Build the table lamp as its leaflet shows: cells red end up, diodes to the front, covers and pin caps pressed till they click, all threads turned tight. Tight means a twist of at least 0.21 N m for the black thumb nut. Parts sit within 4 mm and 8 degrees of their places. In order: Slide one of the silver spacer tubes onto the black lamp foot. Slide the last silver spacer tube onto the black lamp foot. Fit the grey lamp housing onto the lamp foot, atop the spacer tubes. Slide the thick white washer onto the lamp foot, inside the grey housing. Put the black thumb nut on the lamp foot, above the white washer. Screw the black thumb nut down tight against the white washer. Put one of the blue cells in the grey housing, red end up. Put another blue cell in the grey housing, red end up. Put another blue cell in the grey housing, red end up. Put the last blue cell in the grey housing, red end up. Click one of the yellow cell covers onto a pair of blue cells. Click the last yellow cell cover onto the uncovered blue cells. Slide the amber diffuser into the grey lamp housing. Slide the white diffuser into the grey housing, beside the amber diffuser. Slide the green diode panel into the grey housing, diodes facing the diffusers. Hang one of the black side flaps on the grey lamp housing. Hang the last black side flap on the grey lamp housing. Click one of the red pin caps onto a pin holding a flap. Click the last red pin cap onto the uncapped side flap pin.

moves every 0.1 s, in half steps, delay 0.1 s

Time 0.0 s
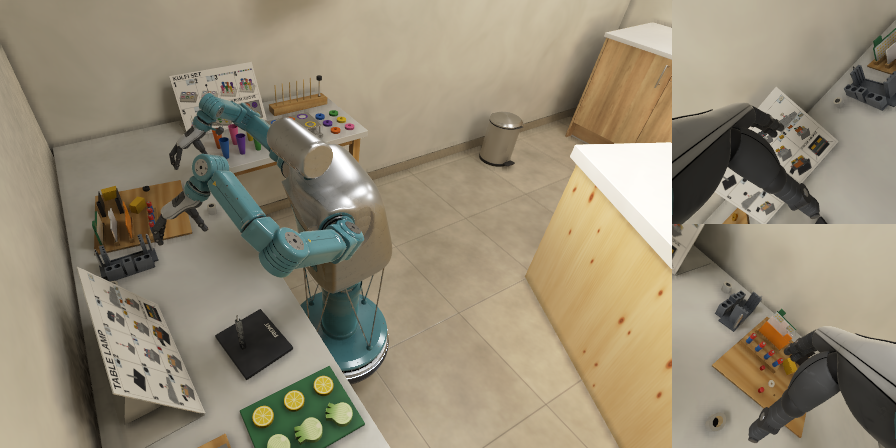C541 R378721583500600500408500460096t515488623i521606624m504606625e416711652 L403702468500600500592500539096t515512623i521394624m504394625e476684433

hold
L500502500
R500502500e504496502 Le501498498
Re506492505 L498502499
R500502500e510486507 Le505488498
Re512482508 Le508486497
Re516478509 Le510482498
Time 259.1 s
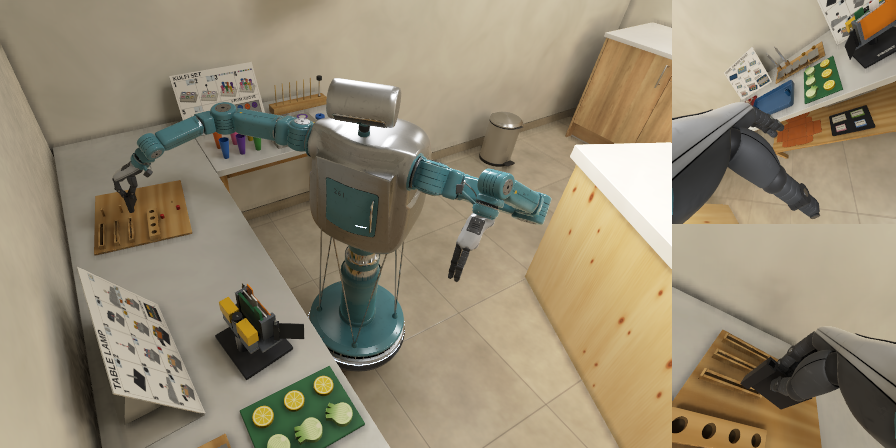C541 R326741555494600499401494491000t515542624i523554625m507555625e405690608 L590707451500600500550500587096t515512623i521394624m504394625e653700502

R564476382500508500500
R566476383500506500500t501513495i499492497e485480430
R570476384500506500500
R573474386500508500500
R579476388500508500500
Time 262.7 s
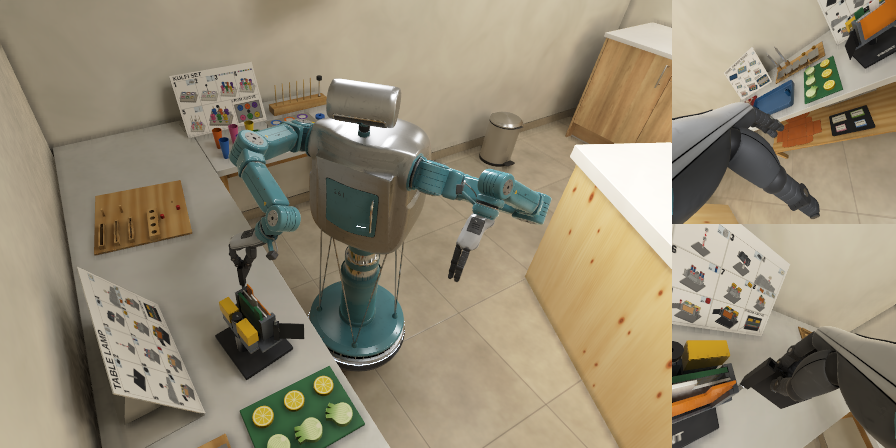C541 R443726463492600503403491522000t515541624i524554625m507555625e443669521 L590707451500600500550500587096t515512623i521394624m504394625e653700503

R500512500
R498512499
R500512500t502514495
R500512500
hold
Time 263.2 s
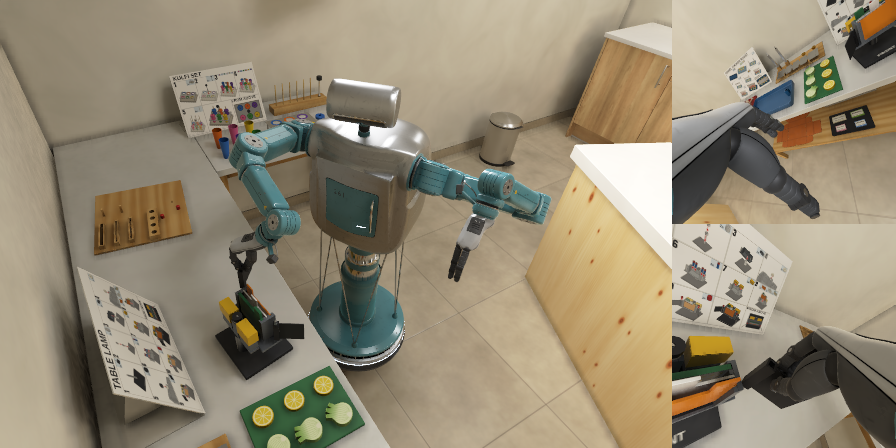C541 R443730463492600503403491522000t515541624i524554625m507555625e443671521 L590707451500600500550500587096t515512623i521394624m504394625e653700503

R500502500
hold
hold
R500512500
R500526500
R500538500
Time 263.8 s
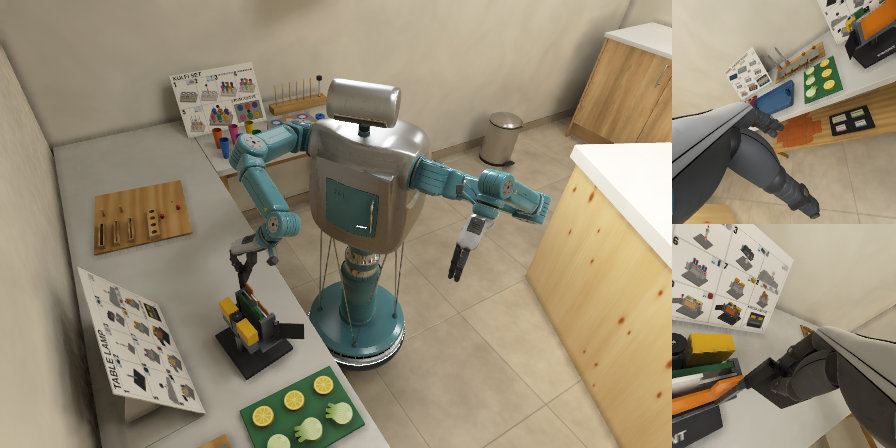C541 R443733463492600503403491522000t515541624i524554625m507555625e443672520 L590707451500600500550500587096t515512623i521394624m504394625e653700503

R500544500e504518491
R500548500
R500546500
R500536500
R500524500
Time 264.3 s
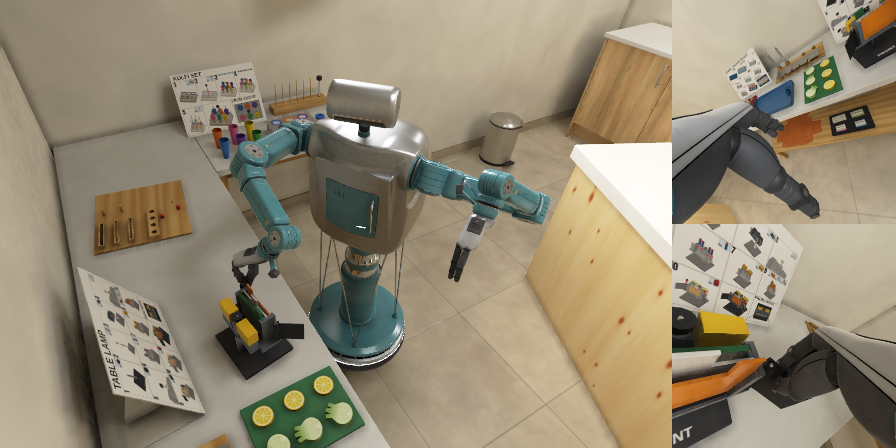C541 R443744463492600503403491522000t515541624i524554625m507555625e443678519 L590707451500600500550500587096t515512623i521394624m504394625e653700502

R500512500
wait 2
Rt502510497i499494498m499495498
R500498500t501503499i500498499m500498499
R500496500t500499500i500501500m500501500
R500494500t500499500i500502500
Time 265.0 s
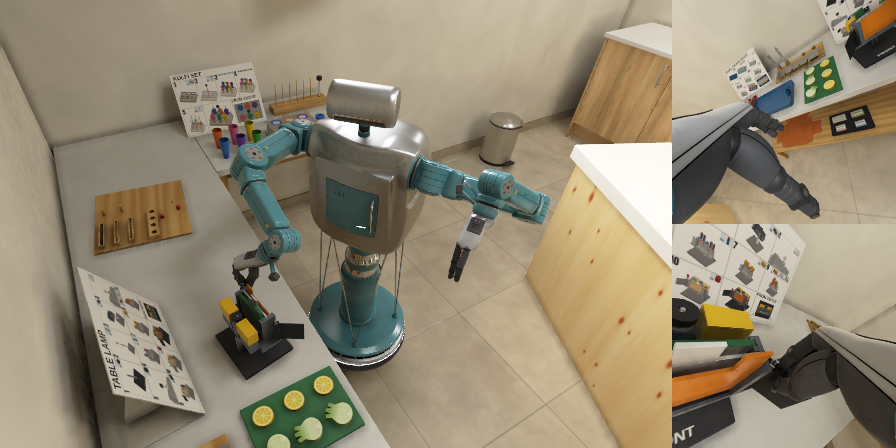C541 R443745463492600503403491522000t515540625i524554625m507555625e443679519 L590707451500600500550500587096t515512623i521394624m504394625e653700502

R500484500t500499500i500502500m500502500
R500470500t500498500i500502500m500503500
R497456501500502500500t500493500i500505500m500506500
R492450507t500488500i500511500m500510500
R475460526500508500500t500485500i500514500m500513500e474470523
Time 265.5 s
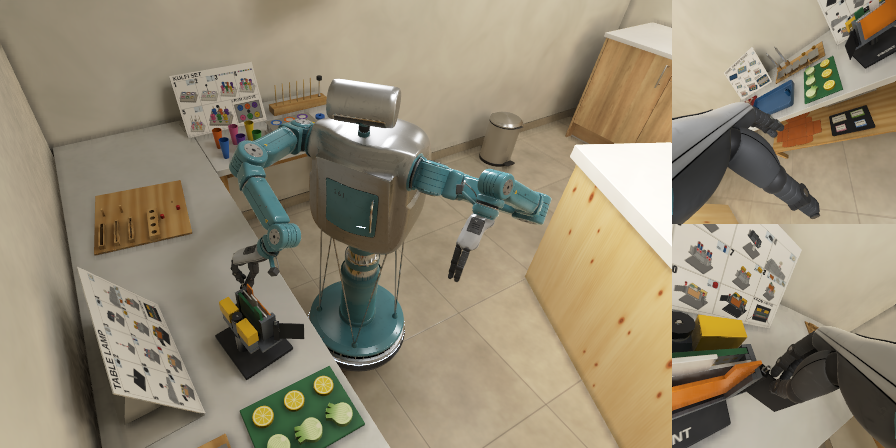C541 R443738463492600503403491523009t515536625i524559625m507560625e442674520 L590707451500600500550500587096t515512623i521394624m504394625e653700502

R455478548500516500500m500509500e456474535
R434498569499522497500e439478547 Le500500500
R419514582499526497500e434478558
R413522590499528497500e432484564
R412526594501530498500
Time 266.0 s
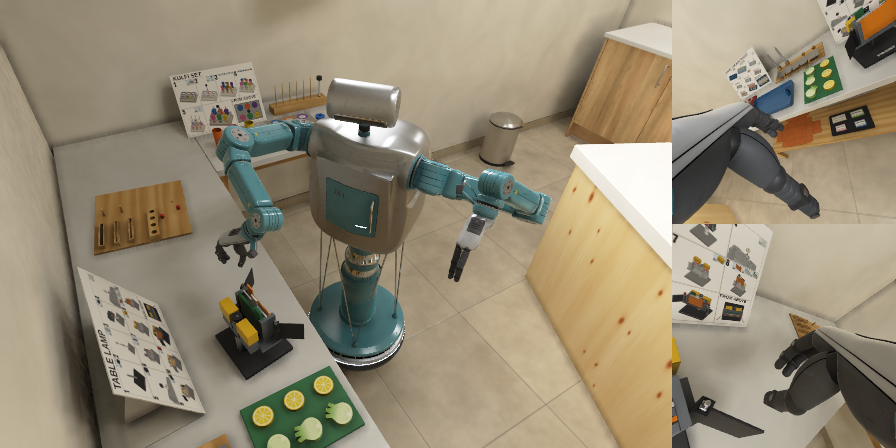C541 R427736479493600503408493539033t515523625i524571625m507571625e427668534 L590707451500600500550500587096t515512623i521394624m504394625e653700503

R409528595501530498500
R409528595501530498500
R409528595499530497500e444514580
R412526594498530499500
R412526594498530499500
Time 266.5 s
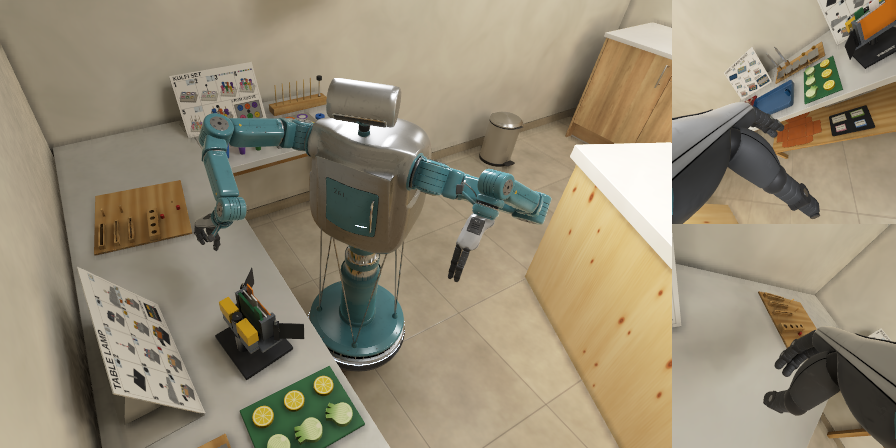C541 R404743505497600504422495563033t515522625i524571625m507571625e410672556 L590707451500600500550500587096t515512623i521394624m504394625e653700502

R410526593500530500500
R409528595500530500500
R411528596498530499500
R411528596498530499500
R410526593498530499500
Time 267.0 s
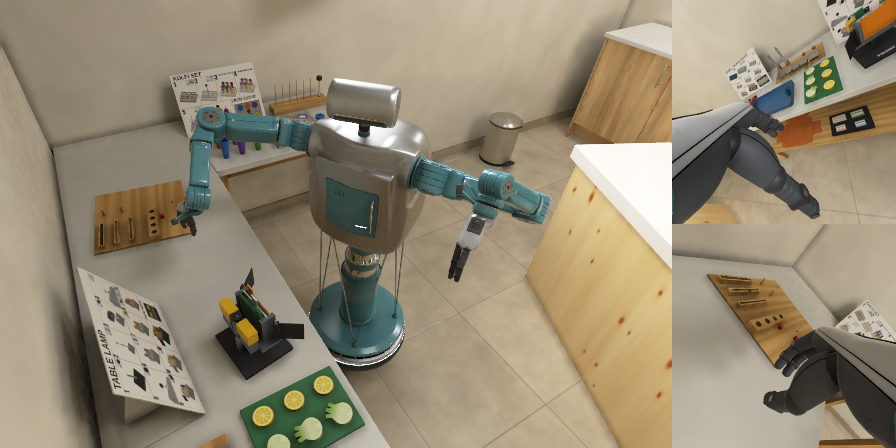C541 R380750531499600502443497582033t515522625i524571625m507571625e403679578 L590707451500600500550500587096t515512623i521394624m504394625e653700502

R410526593498530499500
R412528594499530502500
R412528594499528502500
R413526590497528501500e499530530
R420526585497526501500e497536516
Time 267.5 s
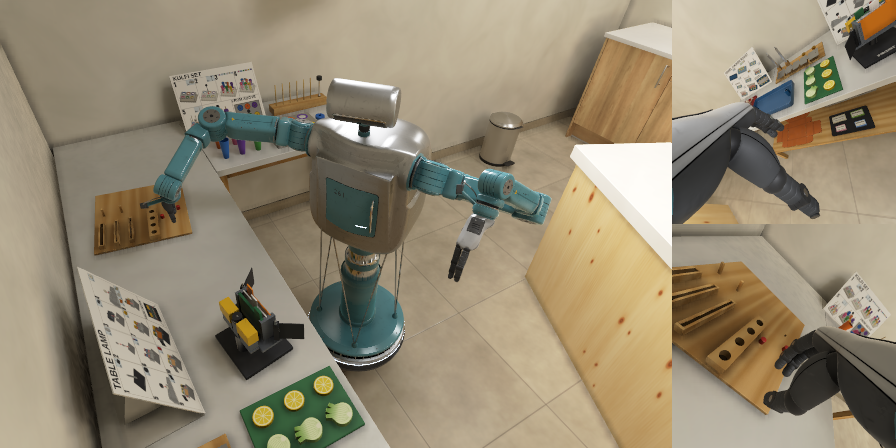C541 R357758556500600501467499594033t515522625i524571625m507571625e402686590 L590707451500600500550500587096t515512623i521394624m504394625e653700503

R428526577499524502500e499528502
R442528561499518502500
R457530542499514502500
R474528523499508502500
R486524511499504502500
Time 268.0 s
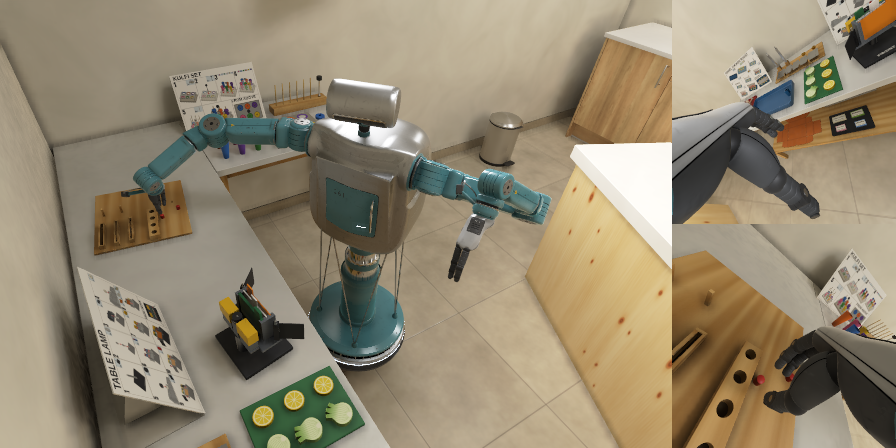C541 R341766573500600500485500599033t515522625i524571625m507571625e401693587 L590707451500600500550500587096t515512623i521394624m504394625e653700502

R494514504
hold
hold
R501508498t500505500i500498500m500497500
R500516500503500499500t500507500i500495500m500495500
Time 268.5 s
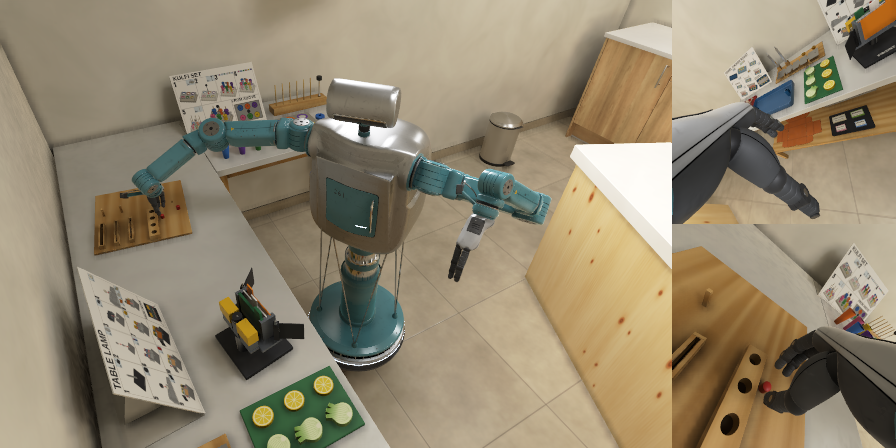C541 R340768574500600499486501599033t515523625i524571625m507570625e401694586 L590707451500600500550500587096t515512623i521394624m504394625e653700502

R500522500m500495500
R500524500t500506500i500495500m500495500
R500524500t500505500i500495500m500495500
R500520500t500505500i500495500m500495500
R499516497t500505500i500495500m500494500
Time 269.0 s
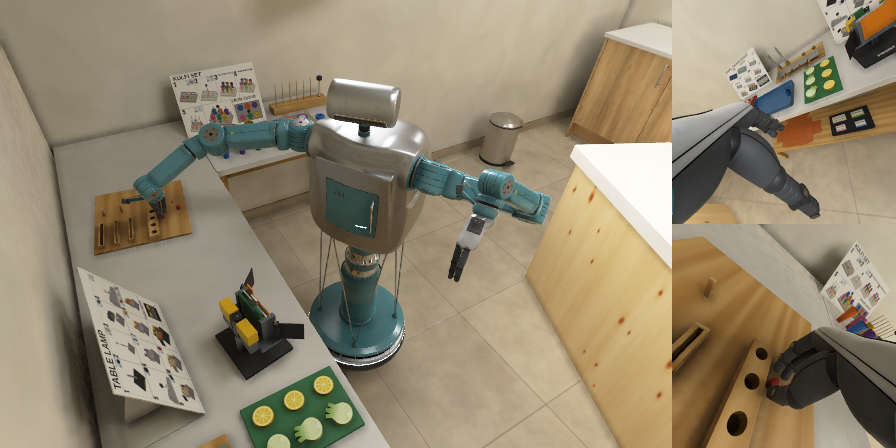C541 R340775574500600501486499599014t515533625i524563625m507562626e402698583 L590707451500600500550500587096t515512623i521394624m504394625e653700502

R499510497t500505500i500495500m500494500
R500504500t500505500i500495500m500494500
Rt500501500i500495500m500499500
Rt500504498i499499499m499498498
Rt500510496i499497498m499496497
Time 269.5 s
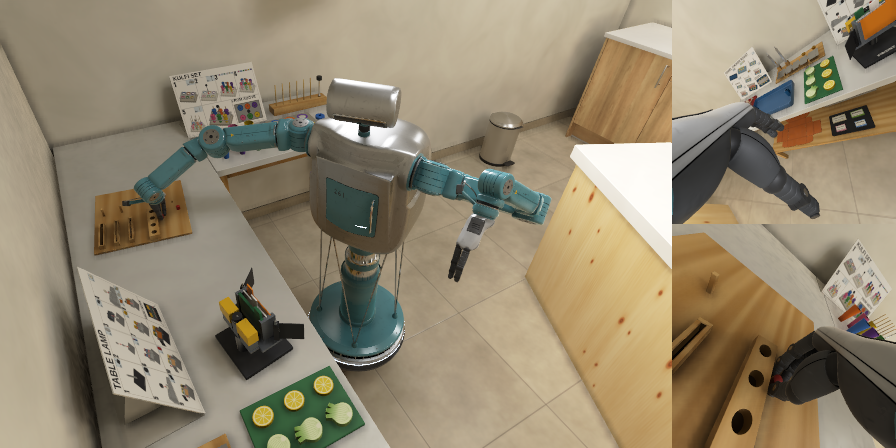C541 R340775574500600501486500599009t515534625i524558626m507558626e402699582 L590707451500600500550500587096t515512623i521394624m504394625e653700502

Rt501514495i498496498m499494497
Rt501511497i499496499m500495499
Rt501509498
R500492500i499495498
R500480500t501509497
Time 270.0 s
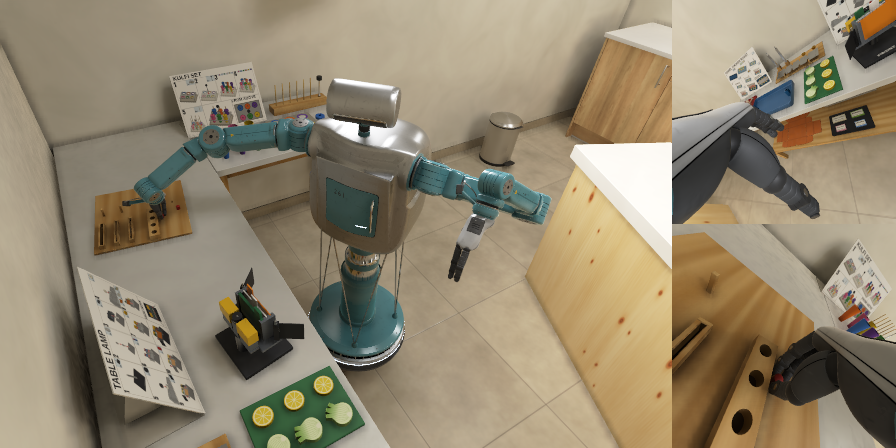C541 R340775574500600501486499599006t515537625i524560625m506557626e402698583 L590707451500600500550500587096t515512623i521394624m504394625e653700502

R510464492497496501500
R526452472497486501500
R544448450500474500500t501510497i499495499m500495498e500460539
R564452426501464498500t501511496i499494498m499494497e501464527
R577456412501458498500t501513496i499493498
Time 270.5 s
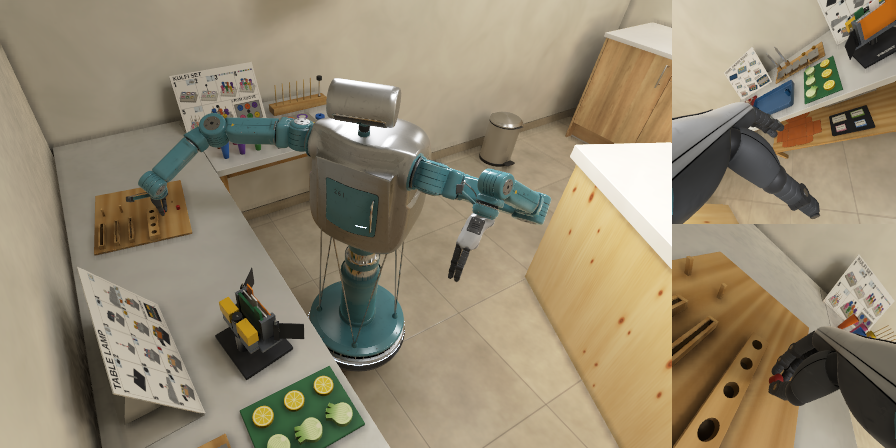C541 R349763563500600500469500595006t515537624i524559625m507557626e402690591 L590707451500600500550500587096t515512623i521394624m504394625e653700502

R584460406500454500500
R585462404500454500500m500494497
R585462402501454498500e500478476
R585464402501452498500e500474461
R585464402501452498500
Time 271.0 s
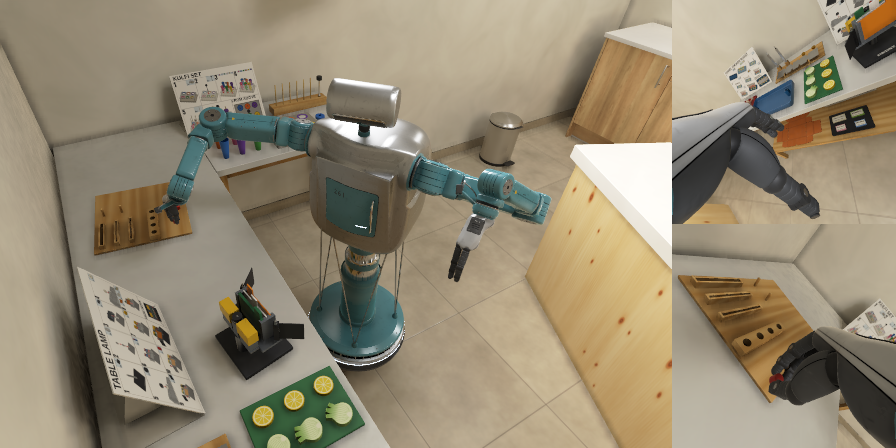C541 R371753538499600500432499573005t516537624i524559625m506557625e402684588 L590707451500600500550500587096t515512623i521394624m504394625e653700502

R585464402501452498500
R585462402499452497500
R585462402499454497500e510472439
R585462404500454500500e515468432
R585464402500452500500e520470430
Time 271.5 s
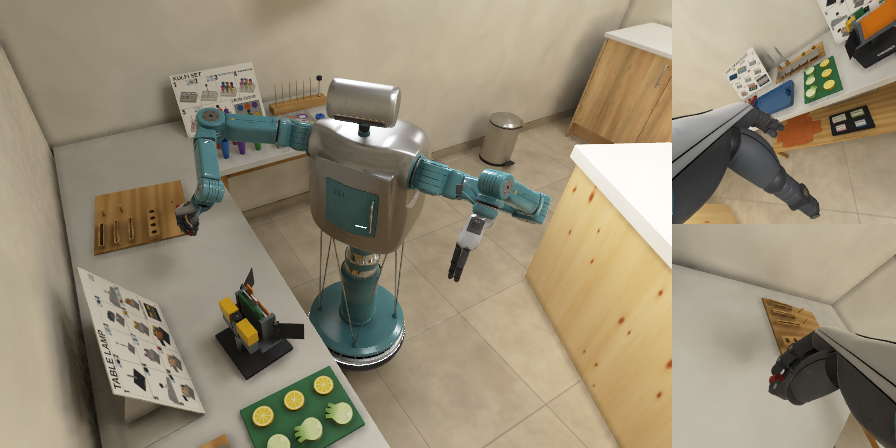C541 R394743512499600500407499537005t516537624i524559625m506557625e404677572 L590707451500600500550500587096t515512623i521394624m504394625e653700502

R585464402500452500500e523476429
R585462404500454500500e528472434
R585462404499454497500e534476430
R585462404499452497500e536478435
R585464404500452500500e539480437
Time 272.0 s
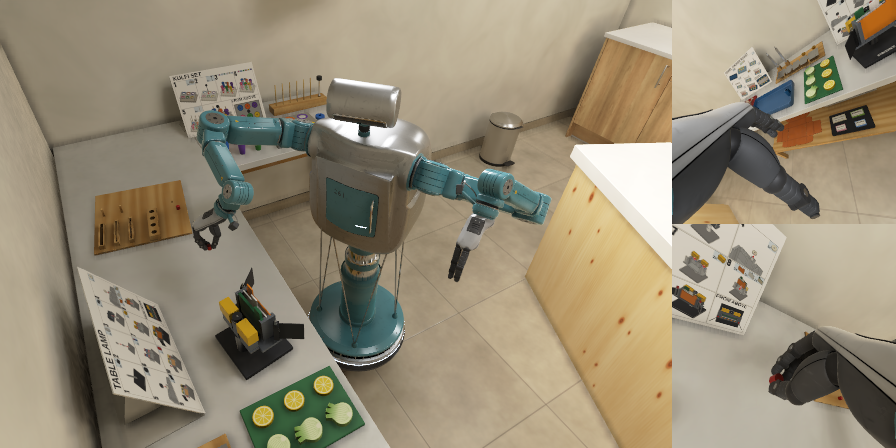C541 R416733486500600500400500494005t516537624i524559625m506557625e412671553 L590707451500600500550500587096t515512623i521394624m504394625e653700502

R585462404500452500500e547478435
R585462402498452499500e549480439
R585462404498454499500
R585462404498454499500
R585468402498452499500t500512496
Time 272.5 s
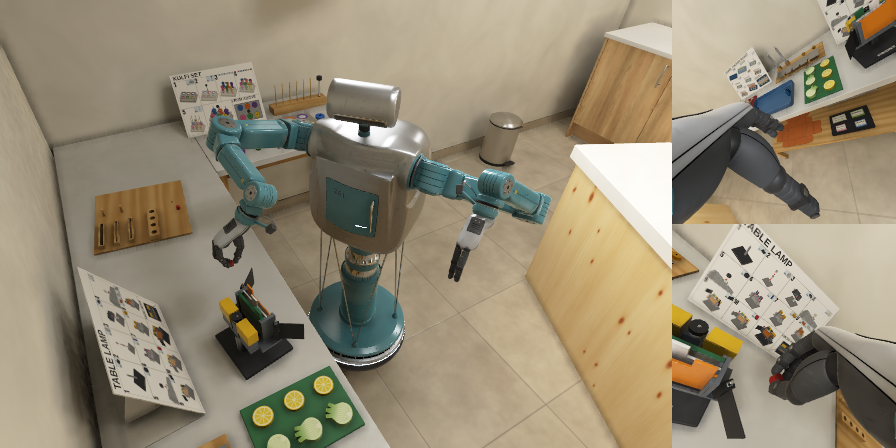C541 R439723460500600501412500453005t516537624i524559625m506557625e425667536 L590707451500600500550500587096t515512623i521394624m504394625e653700502

R584472402498450499500e563500443
R584478402498452499500e567508444
R586486401497452501500e574518443
R581508407497454501500e574528448
R569532419498460499500
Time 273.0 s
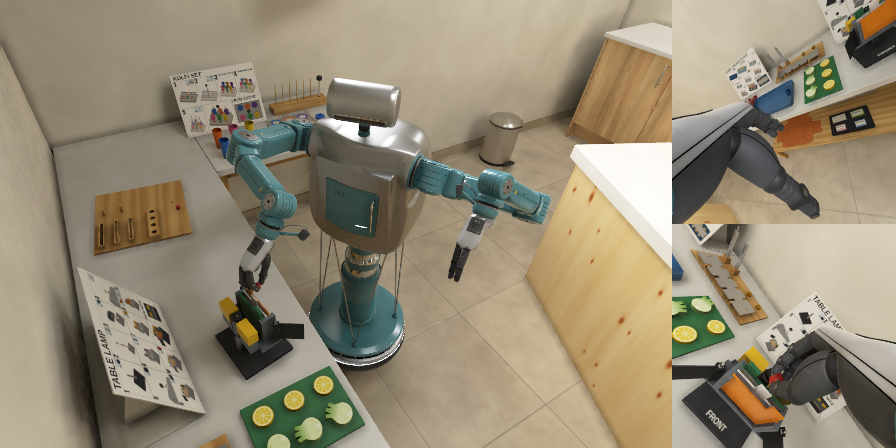C541 R461719434499600501441500419005t515537624i524559625m506557625e444670520 L590707451500600500550500587096t515512623i521394624m504394625e653700502

R549550441498472499500e545558468
R526562468498484499500e518566480
R506558487e500556491
R500544496e495538498
R499526497497500501500e496522500
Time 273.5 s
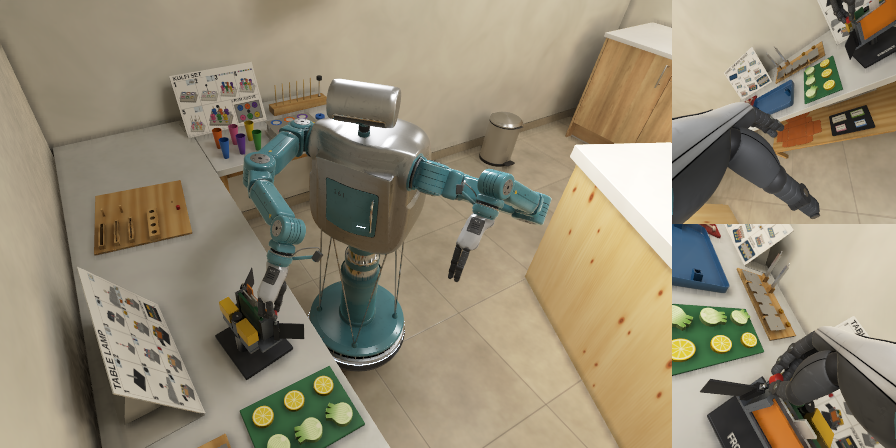C541 R468732425500600500453500412005t515537624i524559625m506557625e450684515 L590707451500600500550500587096t515512623i521394624m504394625e653700502

hold
hold
hold
R499502502
R501504503503500499500
R503506503506500501500
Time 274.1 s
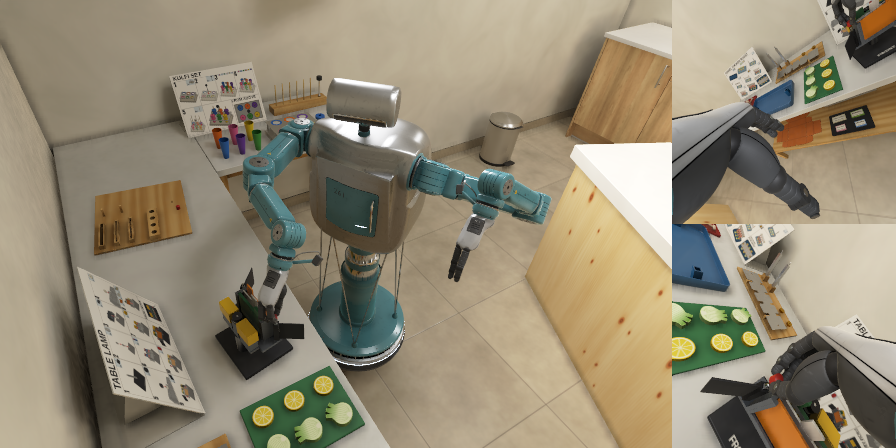C541 R468733425500600499453499412005t515537624i524559625m506557625e450685515 L590707451500600500550500587096t515512623i521394624m504394625e653700503

R503508503
R502508501
R500508500
R500508500
R500508500
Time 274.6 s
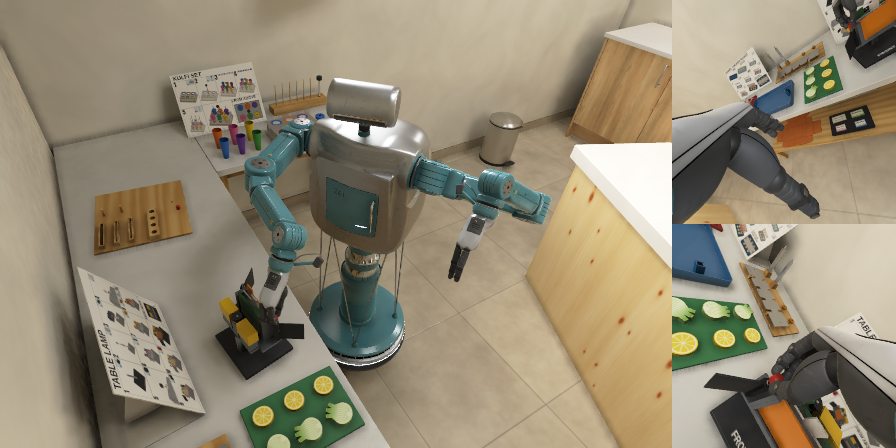C541 R469735426499600502453502412005t515537624i524559625m506557625e451686514 L590707451500600500550500587096t515512623i521394624m504394625e653700503

R500508500
R500508500t499512496i498492498m500495498
hold
hold
hold
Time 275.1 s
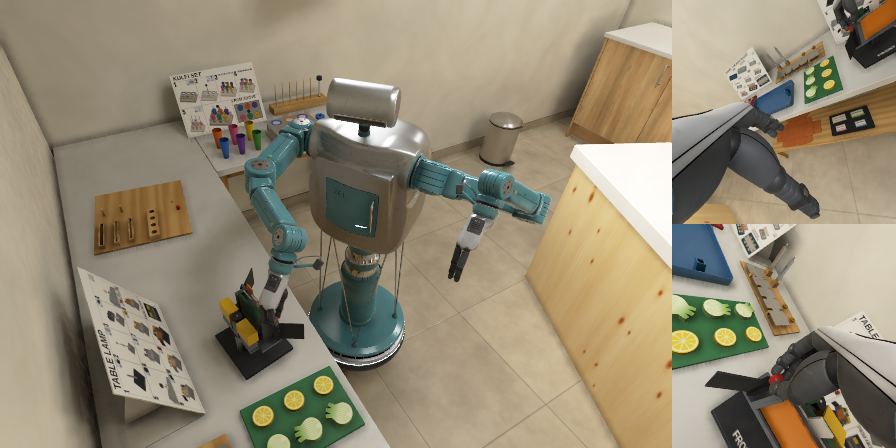C541 R469737426499600502453501412005t514537624i524559626m506557625e451687514 L590707451500600500550500587096t515512623i521394624m504394625e653700503

R500502500
R500506500
R500510500
R500512500
R499514502
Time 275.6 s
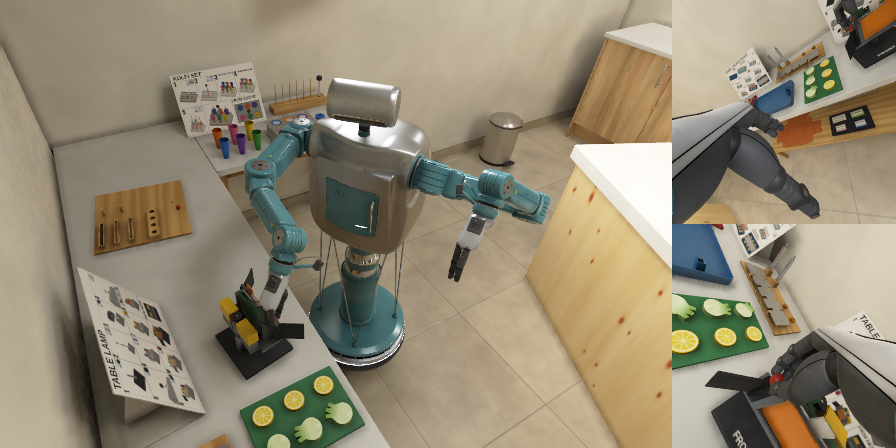C541 R469738426499600502453501412005t514537624i524558626m506557625e451687514 L590706451500600500550500587096t515512623i521394624m504394625e653700503

R499518502t502512496i498493497
R499520502
R501516503503500499500
hold
R499514502
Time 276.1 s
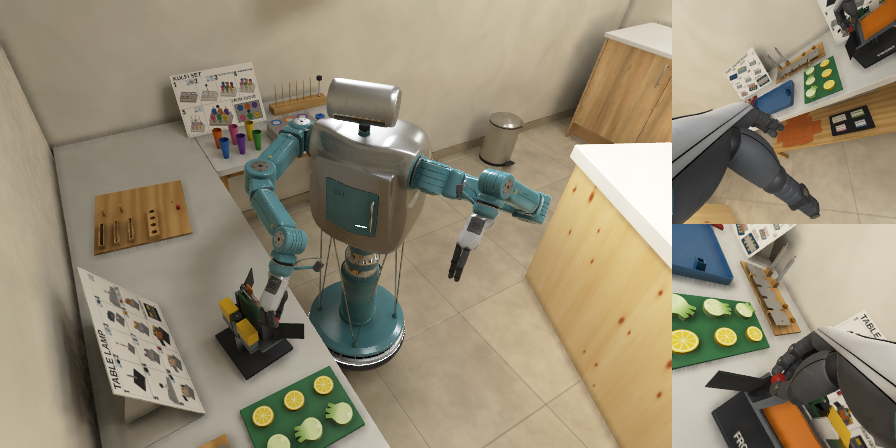C541 R469739426499600501453501412005t514537624i523558625m506556625e451688514 L590707451500600500550500587096t515512623i521394624m504394625e653700503

hold
Rt502509497i499495498m500496498
R499508502502500501500t501504499i500498499m500499499
R501502503t500499500i500501500m500501500
R501500503i500501500m500501500
R499498502500500500500t500498500i499502500m500502500
R499486502t500498500i500502500m500502500
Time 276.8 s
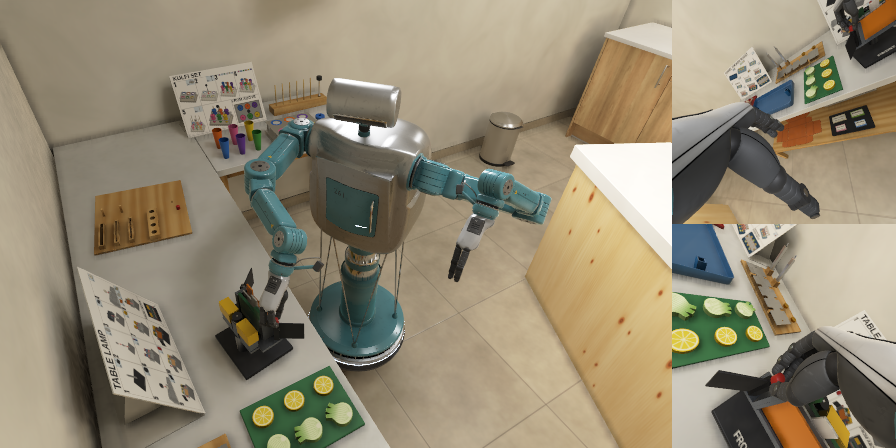C541 R469738426499600502453501412008t514536624i524560625m506558625e451688514 L590707451500600500550500587096t515512623i521394624m504394625e653700503

R499470502t500494500i500505500m500506500
R492448507t501489500i500511500m500512500
R480434520500498500500t501489500i500512500
R455438546500496500500i500506500e431458537
R429452569500496500500
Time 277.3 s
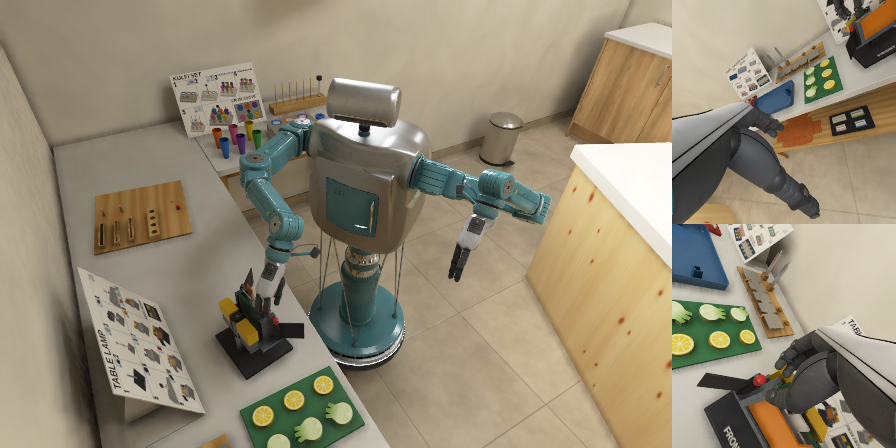C541 R464726431499600501454500411032t515524624i524573625m506571625e443681518 L590707451500600500550500587096t515512623i521394624m504394625e653700502

R411476585501494498500
R405496593501492498500
R404514597503492499500e396508600
R404522597502494501500e412508603
R402528596502494501500e422516610
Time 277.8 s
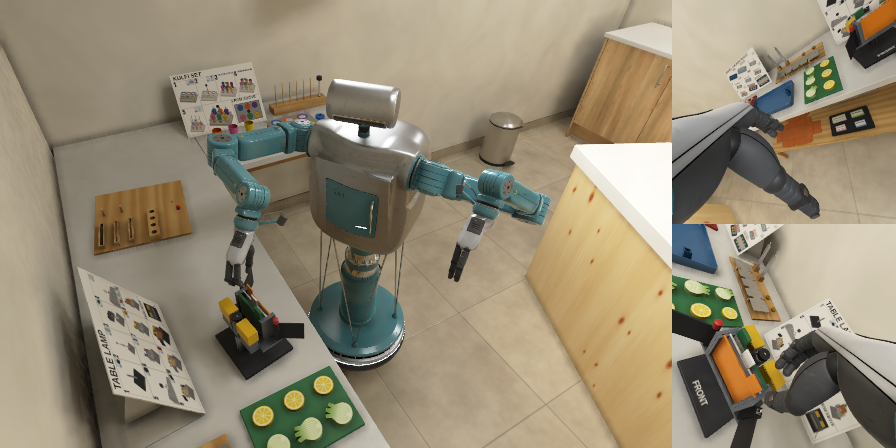C541 R440724455498600501460500408033t515523624i524571625m506571625e416680542 L590706451500600500550500587096t515512623i521394624m504394625e653700502

R405532595501492498500e434522613
R405536595503492499500
R405532593503494499500
R405532593501494498500
R405532593500494500500
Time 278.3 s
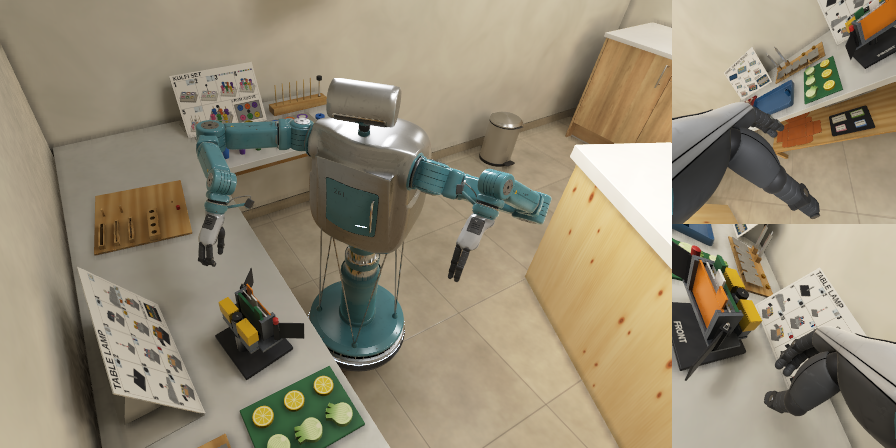C541 R415733481499600501466500406033t515523624i524571625m506571625e402687574 L590707451500600500550500587096t515512623i521394624m504394625e653700503

R405532593500492500500
R407532594500492500500
R408530597500494500500
R410530598503494499500
R410532598503492499500
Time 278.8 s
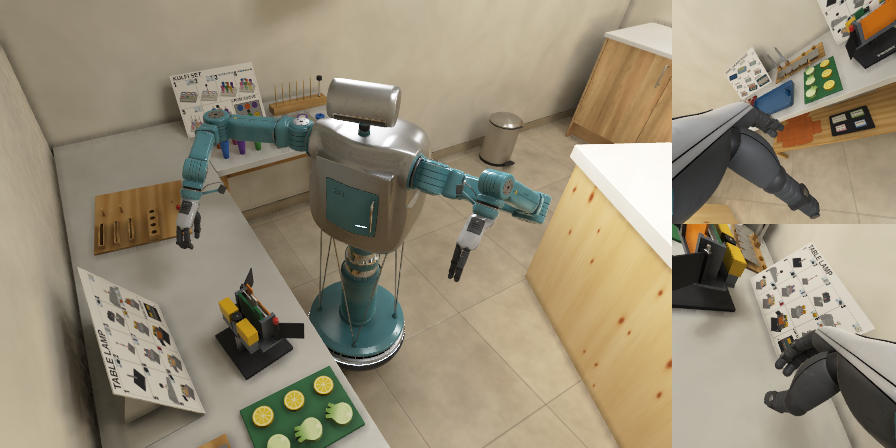C541 R391741506499600501472500404033t515523624i524571625m506571625e403691602 L590707451500600500550500587096t515512623i521394624m504394625e653700503

R412532599500492500500
R413532601500494500500
R417532603500494500500
R420532604500492500500
R423532608500492500500
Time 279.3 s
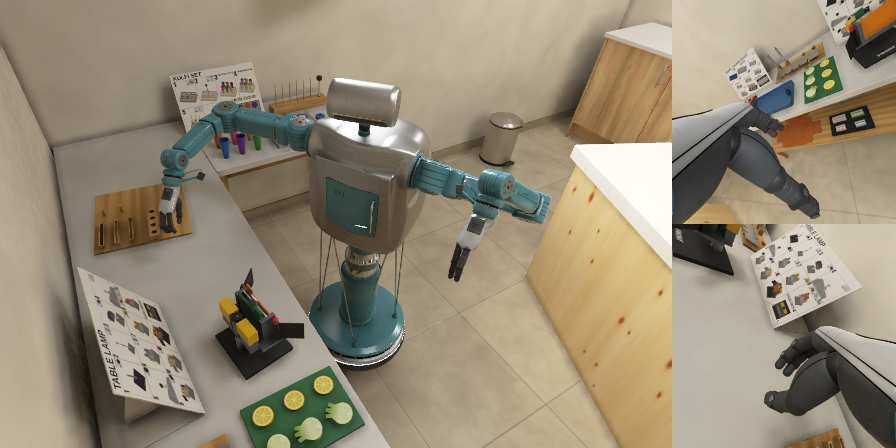C541 R368750534500600500478500402033t515523624i524571625m506571625e409692618 L590707451500600500550500587096t515512623i521394624m504394625e653700503

R429532613499492502500e517504530
R437530616501492503500e515506526
R452530621502494501500e516506529 Le499504497
R466530625500494500500e517504530 Le499500502
R478528622500494500500
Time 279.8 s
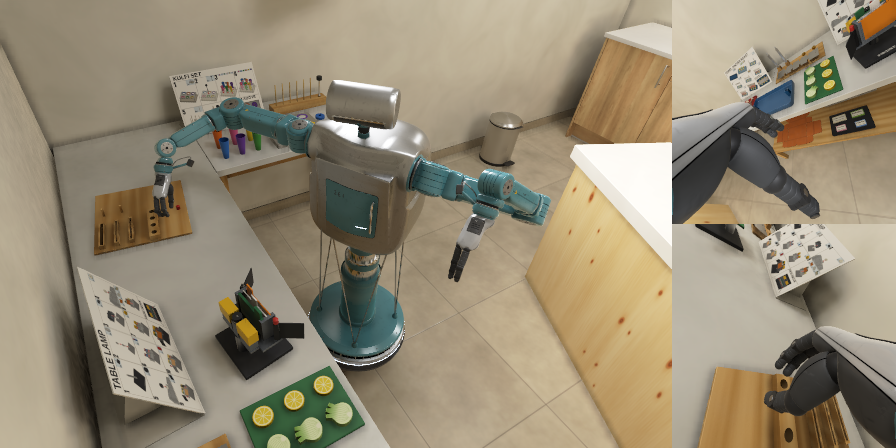C541 R354758566500600500484500401033t515523624i524571625m506571625e413693626 L590707451500600500550500587096t515512623i521394624m504394625e653701502

R488526611500494500500
R495530590502494501500
R496532568
R496530542
R496526523
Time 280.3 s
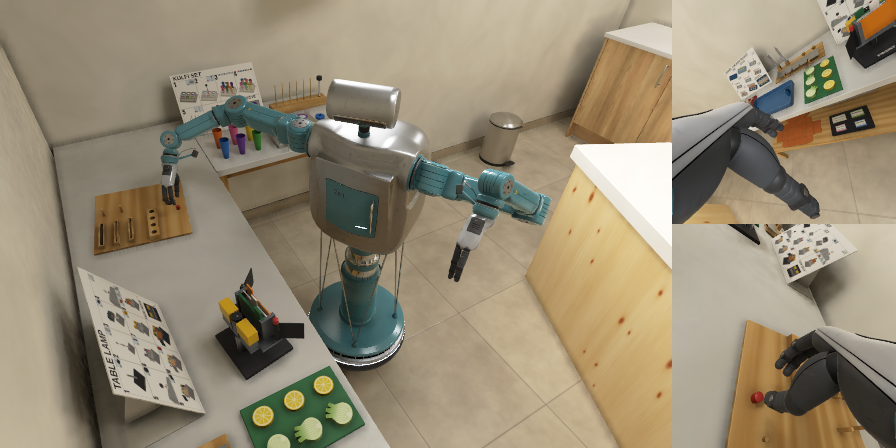C541 R352765587499600500488499401033t515523624i524571625m506571625e416693629 L590707451500600500550500587096t515512623i521394624m504394625e653701502

R499516508
hold
hold
hold
R500508500t500505500i500496500m500496500
R501518498501500498500
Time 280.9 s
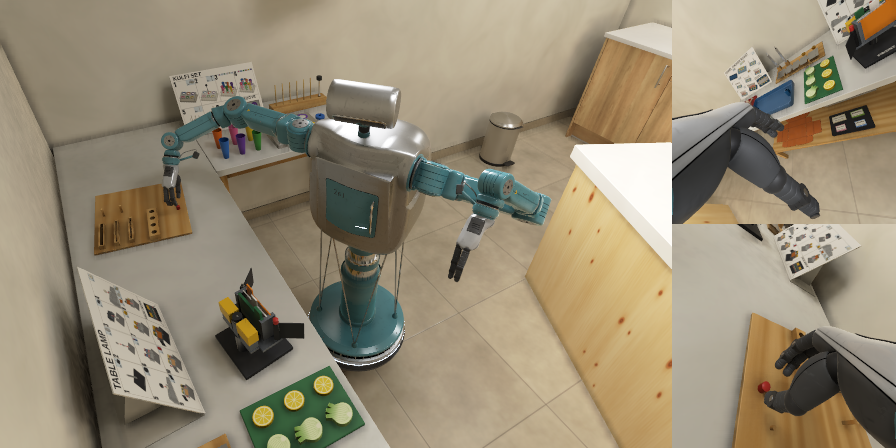C541 R352768588499600500488500401033t515523624i524571625m506571625e415694629 L590707451500600500550500587096t515512623i521394624m504394625e653701502

R501524498t500505500i500496500m500496500
R501526498t500504500i500496500m500496500
R502524501t500504500i500496500m500496500
R502520501t500504500i500496500m500496500
R500514500t500504500i500496500m500496500
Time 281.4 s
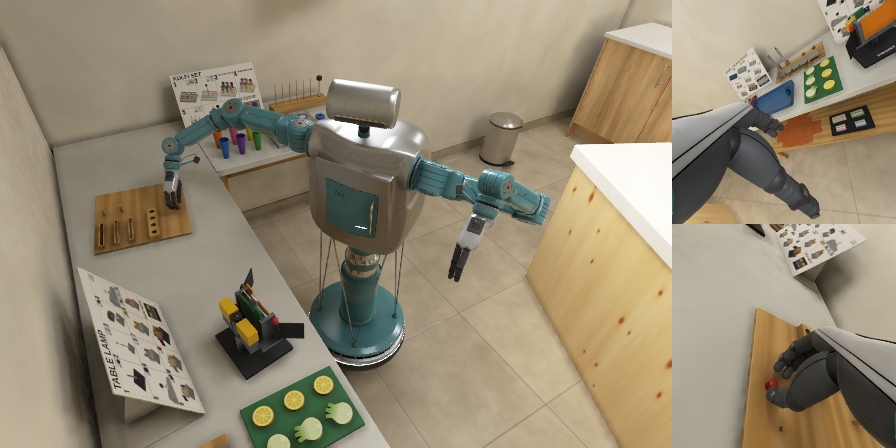C541 R352774588500600500488500401018t515531624i524564625m506564625e413695626 L590707451500600500550500587096t515512623i521394624m504394625e653701502

R500510500t500504500i500496500m500496500
Rt500504500i500496500m500496500
R500502500t500504500i500496500m500495500
Rt500504500i500496500m500495500
Rt500499500i500496500m500501500
